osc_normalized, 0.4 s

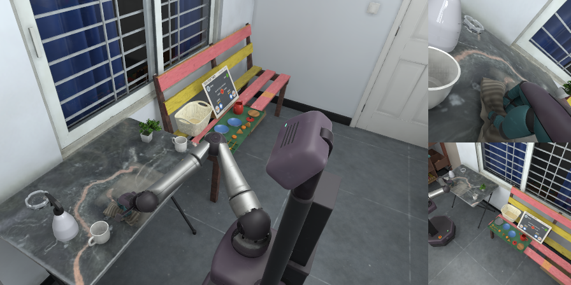R 570 107 757, 16 -4 -99, 95 -26 16, 0, tips 27 44 121, 18 61 125, 4 46 125, -12 47 122, -27 49 109. Base. Camera -65 654 1771, 33 -71 -62, -88 -47 7

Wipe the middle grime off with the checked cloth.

[-0.299, -0.230, -0.002, 0.006, -0.009, -0.092, 1.00, 0.000, 0.000, 0.000, 0.000, 0.000, 0.000, 0.000, 0.000, 0.000, 0.000, 0.000, 0.000, 0.000, 0.000, 0.000, 0.000, 0.000, 0.000]
